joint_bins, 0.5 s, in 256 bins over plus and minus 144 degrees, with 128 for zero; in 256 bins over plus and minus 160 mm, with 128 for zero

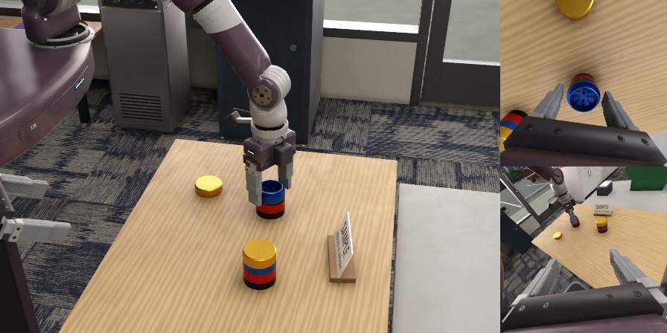R joints 75 39 16 142 67 52 -11, 242 -241 222, 58 65 -50, 69 -71 -12, 94. L joints -9 40 65 37 0 38 -24, 500 118 53, 1 0 -100, 55 84 0, 72. Torso joints 854. Base. Camera 729 -942 807, -21 81 -54, 97 24 -2

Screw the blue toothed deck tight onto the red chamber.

128 128 128 128 128 128 128 255 128 128 127 130 128 128 185 195 128 128 128 128
